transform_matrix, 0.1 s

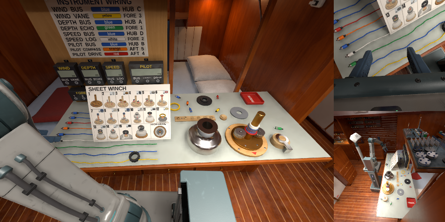R 381 -254 212, -23 -58 -78, -92 38 0, 66. Base. Head -89 43. Camera -75 67 653, 2 -73 -68, -100 -2 0
matrix: -0.299 -0.925 -0.234 0.381 -0.724 0.380 -0.575 -0.254 0.621 -0.003 -0.784 0.212; gripper: 0.066
base: 0.000 0.000 0.000
head: -1.550 0.752

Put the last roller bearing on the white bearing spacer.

matrix: -0.332 -0.903 -0.272 0.391 -0.685 0.429 -0.589 -0.304 0.649 -0.010 -0.761 0.194
base: 0.000 0.000 0.001
